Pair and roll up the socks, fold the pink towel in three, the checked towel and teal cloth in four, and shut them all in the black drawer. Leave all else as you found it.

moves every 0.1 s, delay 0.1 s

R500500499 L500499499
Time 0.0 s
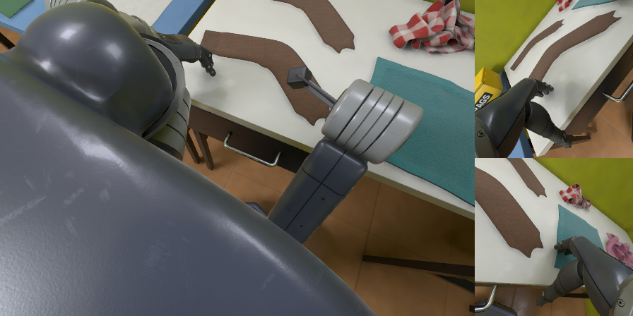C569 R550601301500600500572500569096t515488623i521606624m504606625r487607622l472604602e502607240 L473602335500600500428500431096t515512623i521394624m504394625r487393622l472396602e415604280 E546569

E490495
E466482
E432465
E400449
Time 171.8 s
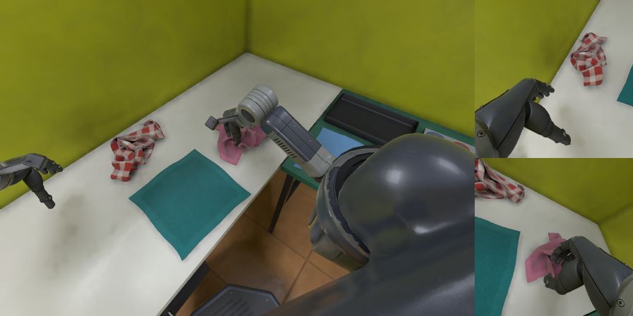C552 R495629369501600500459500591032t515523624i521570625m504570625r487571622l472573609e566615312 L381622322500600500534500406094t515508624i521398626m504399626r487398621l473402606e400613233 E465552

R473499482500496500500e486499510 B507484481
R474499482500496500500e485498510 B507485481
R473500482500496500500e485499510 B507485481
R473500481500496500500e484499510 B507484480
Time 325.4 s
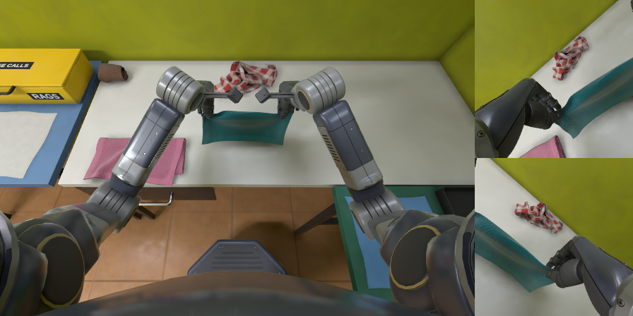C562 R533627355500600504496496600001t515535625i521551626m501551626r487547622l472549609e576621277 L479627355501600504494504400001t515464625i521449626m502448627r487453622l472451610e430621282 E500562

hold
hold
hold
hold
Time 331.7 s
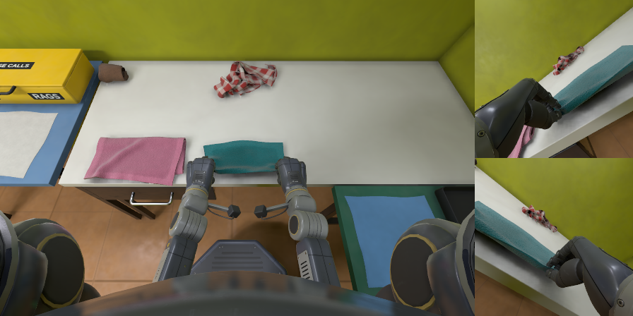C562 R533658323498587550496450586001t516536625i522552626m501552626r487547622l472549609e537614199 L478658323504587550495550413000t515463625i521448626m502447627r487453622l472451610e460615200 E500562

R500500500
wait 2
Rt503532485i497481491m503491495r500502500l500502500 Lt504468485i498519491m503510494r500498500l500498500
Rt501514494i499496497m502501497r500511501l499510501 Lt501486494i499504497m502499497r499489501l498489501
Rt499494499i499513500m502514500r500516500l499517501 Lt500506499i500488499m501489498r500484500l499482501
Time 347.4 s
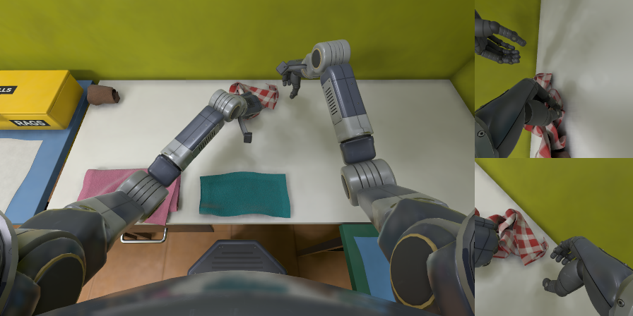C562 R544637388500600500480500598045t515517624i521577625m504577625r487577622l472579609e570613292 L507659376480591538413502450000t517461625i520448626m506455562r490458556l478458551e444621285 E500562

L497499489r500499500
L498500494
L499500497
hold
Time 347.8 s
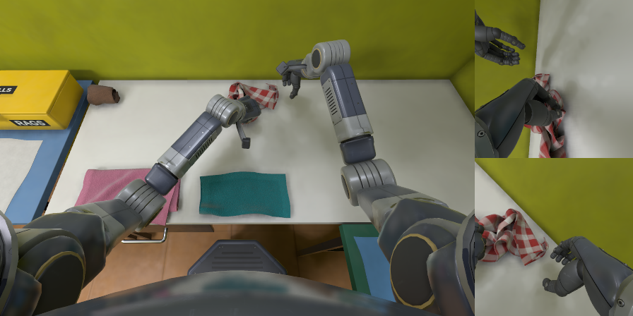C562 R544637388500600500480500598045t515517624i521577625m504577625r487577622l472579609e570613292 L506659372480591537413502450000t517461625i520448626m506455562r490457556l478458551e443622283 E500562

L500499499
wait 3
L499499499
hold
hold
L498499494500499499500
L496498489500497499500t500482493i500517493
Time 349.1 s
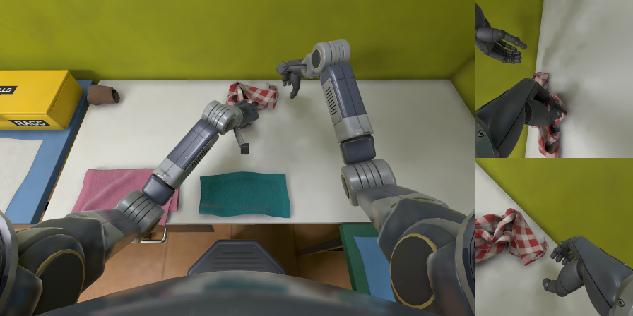C562 R544637388500600500480500598045t515517624i521577625m504577625r487577622l472579609e570613292 L503658364482592535417505444000t514461625i516448626m506455562r490457556l478458551e442627273 E500562

L488498478498493497500i503513495
L488498478498494497500
L488498478499494497500i502513495
L487498478499494496500t501486495
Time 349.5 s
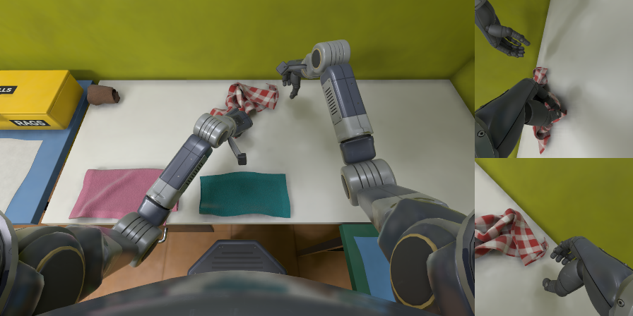C562 R544637388500600500480500598045t515517624i521577625m504577625r487577622l472579609e570613292 L498657354483594531423507436000t516461625i518447626m506455562r490457556l478458551e442630261 E500562

L487498478499495496500
L486498479500495497500
L485499480500494497500
L485499480500494497500
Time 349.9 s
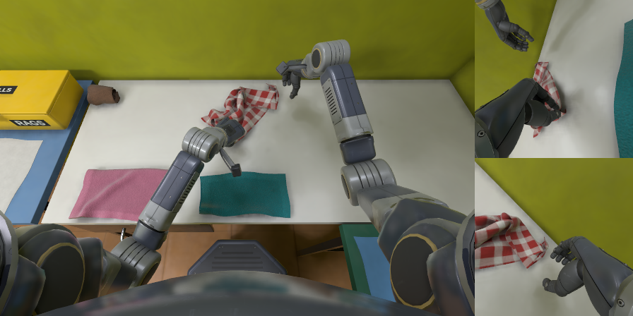C562 R544637388500600500480500598045t515517624i521577625m504577625r487577622l472579609e570613292 L492656345486595529429511430000t514460625i516447626m506455562r490457556l478458551e443632248 E500562

L486499481499495497500
L487499484499496497500
L491500489500497498500
L494500493500498499500
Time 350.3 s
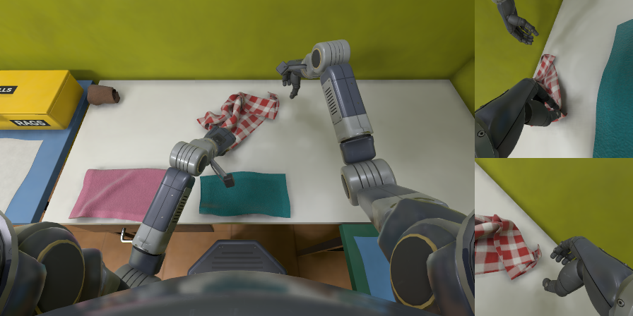C562 R544637388500600500480500598045t515517624i521577625m504577625r487577622l472579609e570613293 L487656339488596527435513426000t514460625i516447626m506455562r490457556l478458551e445632239 E500562

L496500496
hold
hold
hold
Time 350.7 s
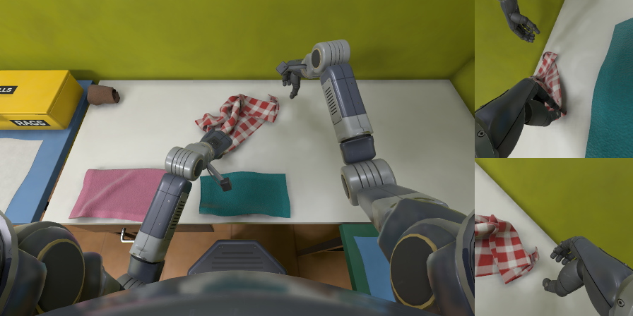C562 R544637388500600500480500598045t515517624i521577625m504577625r487577622l472579609e570613293 L485656337489596527436514424000t514460625i516447626m506455562r490457556l478458551e446632235 E500562

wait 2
Rt500496501i500504501m500496498r500499499
Rt500488502i498514502m500480487r501486494l502493499
Rt500479500i496521500m501472471r501470478l505474491
Rt500477498i495522497m502474459r502468459l507460470
Rt500483497m502488466r503481456l505470457
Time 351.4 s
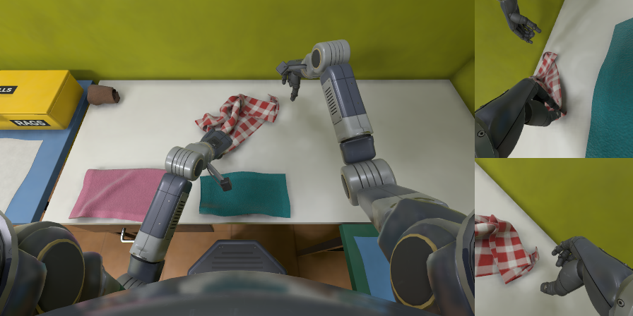C562 R544637388500600500480500598054t515505626i519591627m504556610r487560613l474568607e570613292 L485656337489596527436514424000t514460625i516447626m506455562r490457556l478458551e446632236 E500562

Ri498507498m501496484r502493472l502488463
Rm500499493r500499490l501499483
Rm500500496r500500498
Rr500500498l500500498
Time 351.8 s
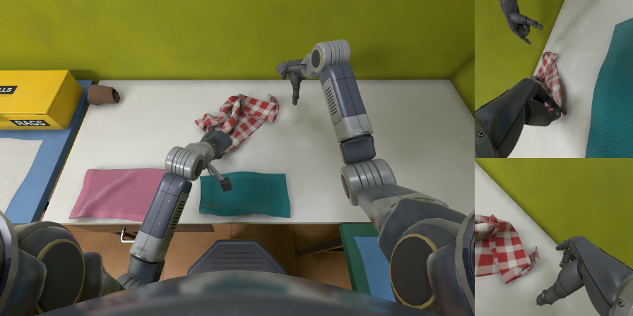C562 R544637388500600500480500598071t515488623i515606624m506543577r490540570l479538562e570613292 L485656337489596527436514424000t514460625i516447626m506455562r490457556l478458551e446632236 E500562

R499499500500501501500t500514502i500486502r500500496l500501497
R499499501500504501500t500517502i500483502
R498500502500508502500t500515501i500486501
R498501503500512503500t500511500i500490500
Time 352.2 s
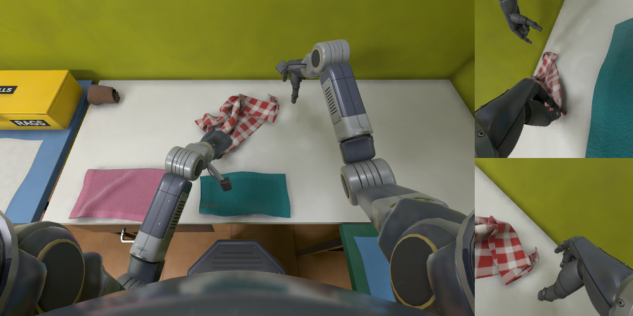C562 R544637389499600500484500599051t515502625i515591626m506544574r490540566l479539560e569613293 L485656337489596527436514424000t514460625i516447626m506455562r490457556l478458551e446632236 E500562

R497501504501515503500t500511500i500490500
R497502505501515503500t500513500i500490500
R496503505500515503500t500511500i500489500
R497504505500515503500t500509500i500488500
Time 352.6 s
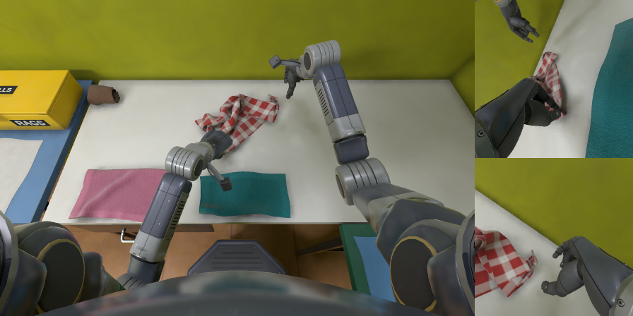C562 R543638391494600502505499600030t515516625i515578626m506544574r490540566l479539559e566613294 L485656337489596527436514424000t514460625i516447626m506455562r490457556l478458551e446632236 E500562

R496504505501515503500t500508500i500494500
R496504505501515503500t500503500i500495500
R496504504500515503500t500500499i500497499
R496505504500515503500t500504499i500493499m500500499r500500499l500500499
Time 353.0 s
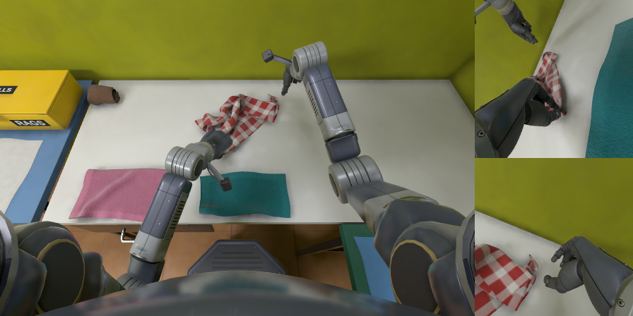C562 R541640394490599504526499597018t515524625i515570626m506544574r490540566l479539559e563613295 L485656337489596527436514424000t514460625i516447626m506455562r490457556l478458551e446632236 E500562

R496505505501515503500t500502500i499500500m500499500r500501500l500501500
R496506505502515503500l500500501
R496507504503514504500m500500501l500500501
R496508504503514504500i500501500
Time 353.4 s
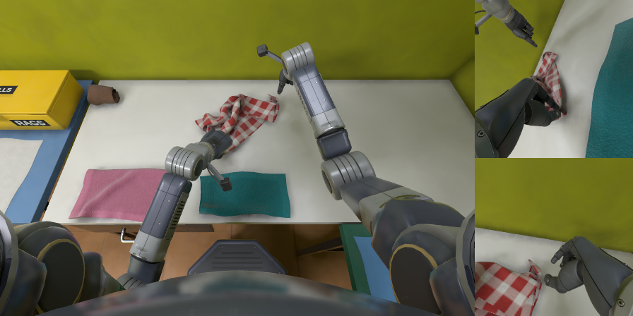C562 R539643397486599509549500587015t515526624i515568626m506543574r490541566l479539560e559612296 L485656337489596527436514424000t514460625i516447626m506455562r490457556l478458551e446632235 E500562

R495510504503515503500
R495510504503515503500r500499500
R495510504503514504500
R495510504503512503500
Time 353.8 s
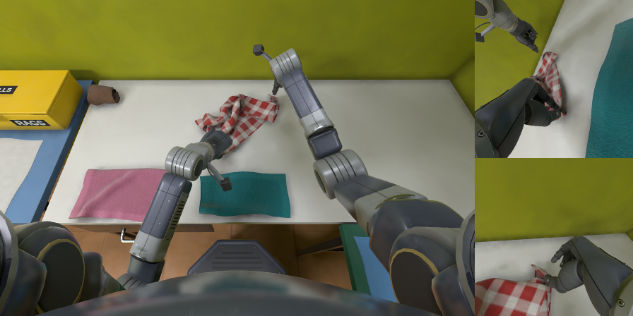C562 R537648399483597516567499574015t515525625i515568626m506544575r490540566l479539560e554611297 L485656337489596527436514424000t514460625i516447626m506455562r490457556l478458551e446632235 E500562

R497508502502509502500
R498505501501507502500
R499502500501504501500
hold
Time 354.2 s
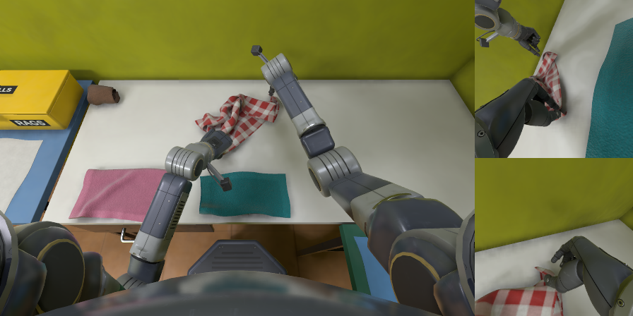C562 R536651401482596521576500565015t515525625i515568626m506544575r490540566l479539560e552610298 L485656337489596527436514424000t514460625i516447626m506455562r490457556l478458551e446632235 E500562

R500500499
hold
hold
R499501499
R499504500
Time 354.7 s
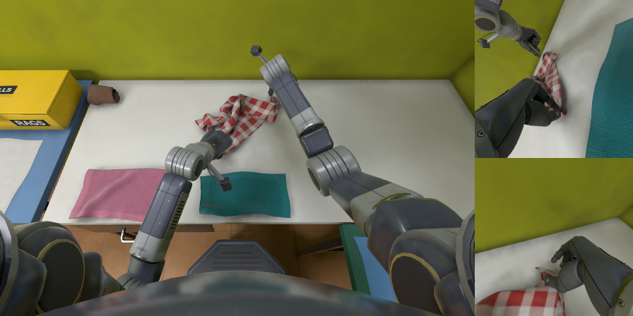C562 R536651401483596521577500564015t515525625i515568626m506544575r490540566l479539560e552610298 L485656337489596527436514424000t514460625i516447626m506455562r490457556l478458551e446632235 E500562

R499508501
R499511501
R498512501
R498512501
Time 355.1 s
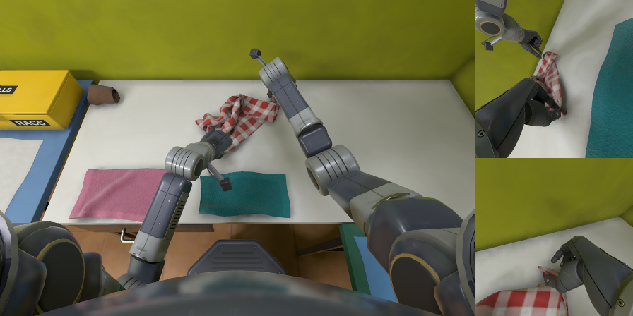C562 R535655402483596521577500564015t515525625i515568626m506544575r490540566l479539560e551610299 L485656337489596527436514424000t514460625i516447626m506455562r490457556l478458551e446632235 E500562

R498511501
R498509501
R499506501
R500503500
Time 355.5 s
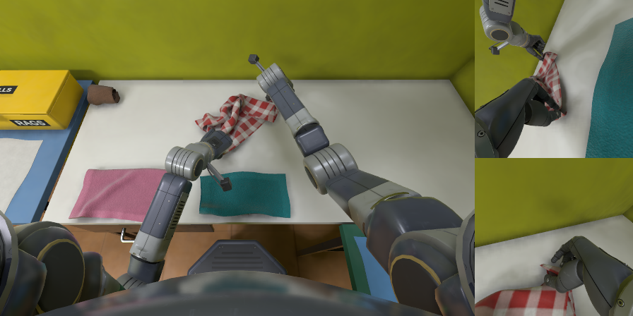C562 R534661403482596521577500564015t515525625i515568626m506544575r490540566l479539560e550609300 L485656337489596527436514424000t514460625i516447626m506455562r490457556l478458551e446632235 E500562

R500501499
hold
hold
Rt500506500i500494500
hold
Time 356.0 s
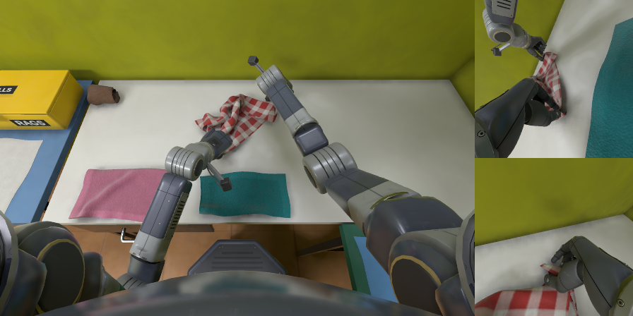C562 R534661403483596521577500564015t515526625i515568626m506544575r490540566l479539560e550609300 L485656337489596527436514424000t514460625i516447626m506455562r490457556l478458551e446632235 E500562

Rt500505500i500494500
Rt500505500i501494500
Rt500505500i501494500
Rt500505500i501494500
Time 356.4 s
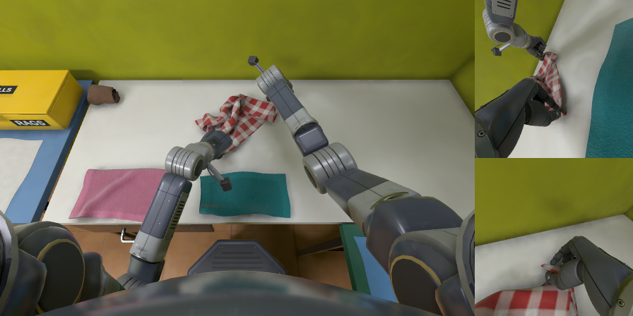C562 R534661403483596521577500564004t515533625i516560626m506544575r490540566l479539560e550609300 L485656337489596527436514424000t514460625i516447626m506455562r490457556l478458551e446632235 E500562

Rt500505500i500494500
Rt500505500i501494500
Rt500505500i501493499
Rt500506500i501493498
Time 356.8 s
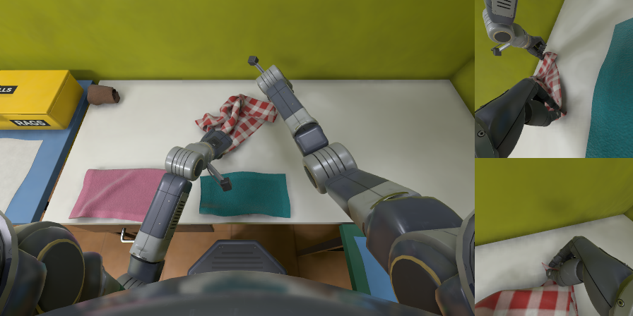C562 R534661403483596521577500564000t515538625i516554626m506544575r490540566l479539560e550609300 L485656337489596527436514424000t514460625i516447626m506455562r490457556l478458551e446632235 E500562

Rt500508499
Rt500508497i501492497m500500499
Rt501518493i503484494m500500497r500500498l500500498
Rt502525490i504477490r500500497l501500497
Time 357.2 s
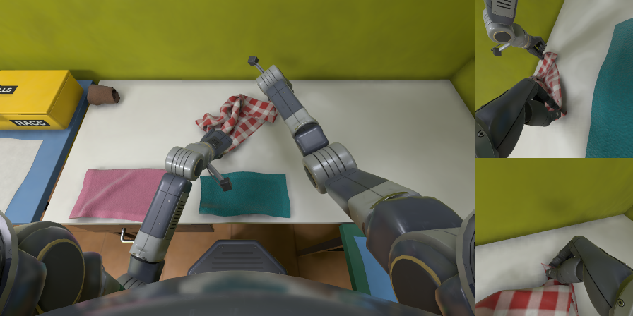C562 R534661403483596521577500564000t515537626i517552626m506544574r490540566l479539560e550609300 L485656337489596527436514424000t514460625i516447626m506455562r490457556l478458551e446632235 E500562

Rt502529489i504476489m500500497r500500497
Rm500500497r500500497l501501497
Rm500500497r500500497
Rm500500497r500500497l500500498
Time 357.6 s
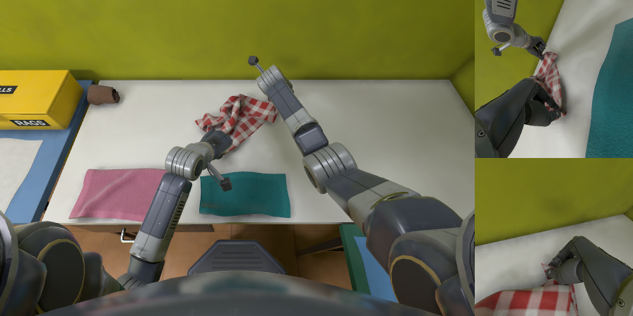C562 R534661403483596521577500564000t516538626i517552626m506544570r490540562l479540556e550609300 L485656337489596527436514424000t514460625i516447626m506455562r490457556l478458551e446632235 E500562

Rm500500497r500500497l500500498
R501496498m500500497l500500498 L499497500500500499500
R502491497500499498500m500500497r500501497l500501498 L498492501500499498500
R503483496500498496500m500500497l500501498 L495485502500498497500
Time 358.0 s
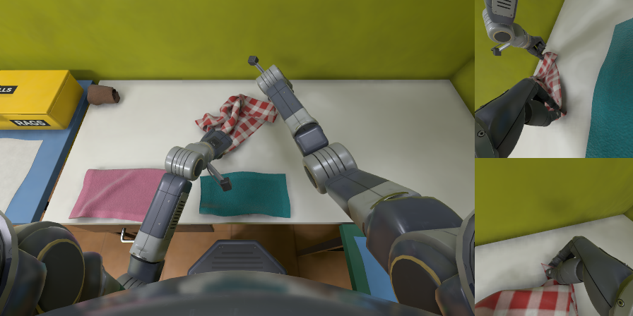C562 R535660402483596521576499565000t516538626i517553626m506544566r491540559l479540553e550610299 L485656337490596527436514424000t514460625i516447626m506455562r490457556l478458551e446632236 E500562

R504475494500497495500e508501500 L492479503499498495500
R505471492500497494500m500501498r499501499l500501499 L490475505499497494500
R505471491499496493500l500501499 L488475505499497494500
R505471491500496493500r499501499 L487475506500497494500
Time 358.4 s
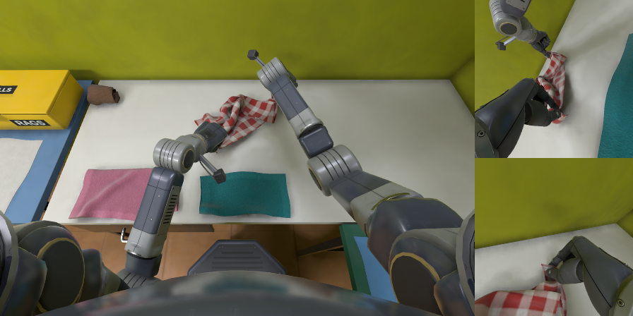C562 R537650400490597521573493568000t516538626i517553626m506544563r490541557l478541552e553610298 L482646339496597526441518422000t514460625i516447626m506455562r490457556l478458551e445632240 E500562

R506471490501496493500r500502499 L487475506500497494500
R506472489501496493500 L486475506501497494500
R506473488501496493500 L485475507502498495500
R506473486502496493500 L483476508502498495500
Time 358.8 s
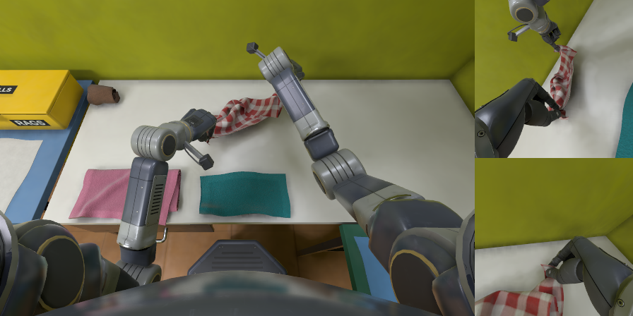C562 R539639396498598521568486572000t516538626i517553626m506545563r490543556l478542551e555612297 L477637342503597526445523420000t514460625i516447626m506455562r490457556l478458551e445632244 E500562

R506473486502496493500 L482476508502498495500
R506473485502496493500 L482475508502498496500
R507474485502495494500 L482475508502498496500
R507474485502495494500 L482476508502498495500
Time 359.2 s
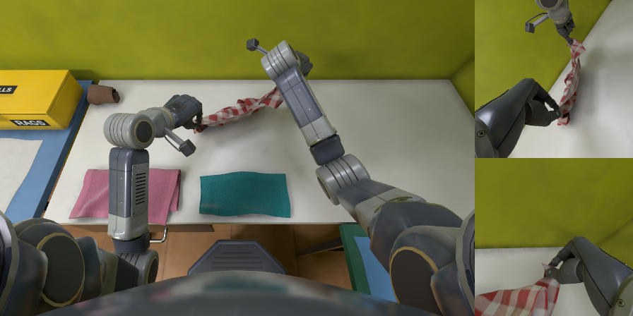C562 R542627391507597524562477575000t516538626i517553626m506545563r490543556l478542551e558614294 L470626346509595529450529419000t514460625i516447626m506455562r490457556l478458551e442632251 E500562

R507474484502496493500e509500498 L482476509502498495500e487496520
R506474484502496493500 L483475509502498495500i502513496
R506474485502496493500 L483475508502498495500
R507474485502495494500 L484475507502498496500
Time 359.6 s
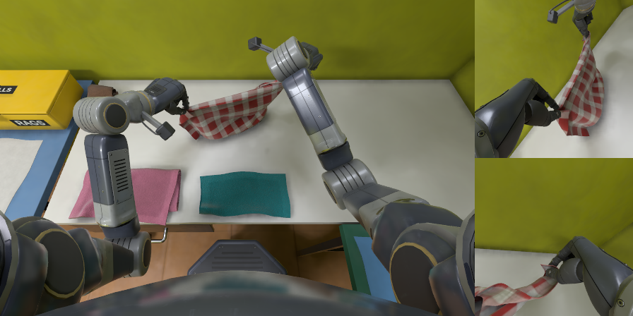C562 R545616384515595528554469578000t516538626i517553626m506545563r490543556l478542551e562615292 L462615350515593532454535418000t514460625i516447626m506455562r490457556l478458551e438631259 E500562

R508473485503495496500 L486474507503498498500
R509473485504495498500 L486474507504497498500t502485495i503515495
R509473485505494498500 L486474508504497498500t502482494i503517494
R510473485505494497500 L485473508504497499500t502480493i503520492
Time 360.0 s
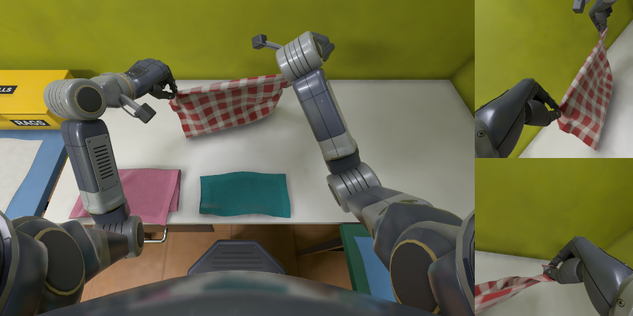C562 R548603377518592535544461581000t519537626i517552626m506545563r490543556l478542551e565616290 L456603355519591537459542419000t515461625i518447626m506455562r490457556l478458551e432627269 E500562

R510473486505494497500 L486473507504497499500t502478491i503521491
R511473486505494497500 L486473507505496498500t502476490i503523490
R511473486505494497500t494527489e511499498 L486473508505496499500t503475490i505525489
R511475486505495498500e511498499 L487474507504496499500t503476490i505525489
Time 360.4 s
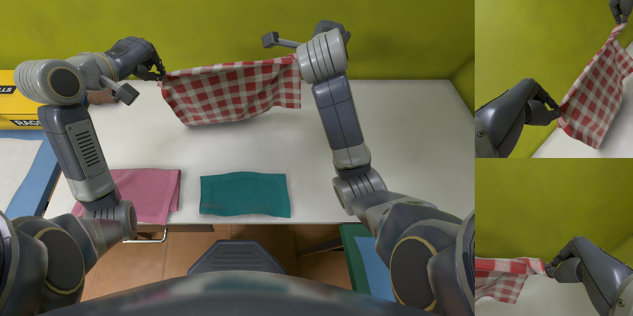C562 R550592372517589542535454582000t525539626i517551625m506545563r490543556l478542551e568616289 L452593358520588543463547420000t514460625i516447626m506455562r490457556l478458551e429624274 E500562

R511477487505496498500 L487476506504496499500
R511482490504498498500 L488481505503497499500
R510487494502499498500t490526490i504481490 L490486503502497500500
R509492497 L491492502
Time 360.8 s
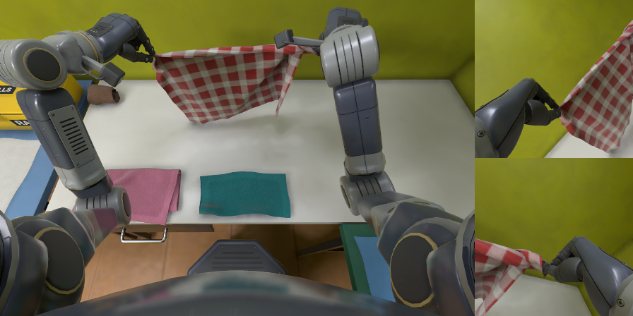C562 R552582367516585550526448581000t531542624i518544623m506545563r490543556l478542551e571615289 L449582361521585548467553422000t515460625i516447626m506455562r490457556l478458551e425620282 E500562

R509496498
R509498500501502500500
R508499500
Rt487514494i502489494
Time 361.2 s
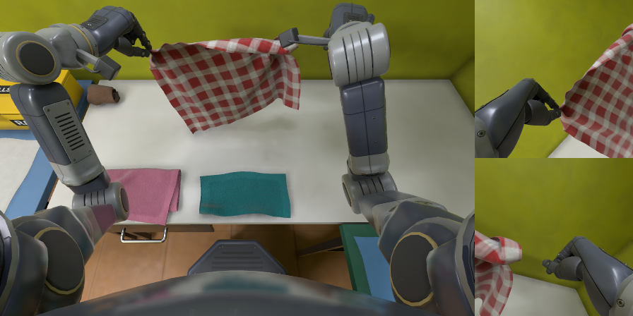C562 R554580366516585551526447581000t531553621i519539621m506545563r490543556l478542551e572615288 L447581362520585549468553421000t515460625i516447626m506455562r490457556l478458551e425619282 E500562

Lt502482493i503519493
Lt501487496i502513496
Rt484490503i498510504m500499503r500499503l501499502
Rm500499507r500498506l501498505
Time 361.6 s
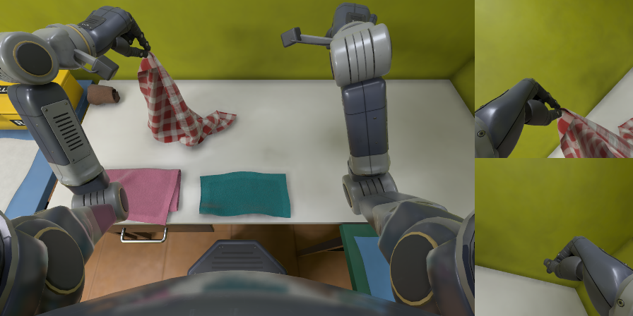C562 R554581366516585551526447581000t531553621i519541622m506545563r490543556l478542551e572615288 L446581362520585549468553421000t516460625i519447626m506455562r490457556l478458551e425619282 E500562

Rm500499508r500498507l501498506
Rm500500506r500499505l500499505
Rt487494502i498506502m500500504r500500504
Rt488494502m500500503r500500502l500500502
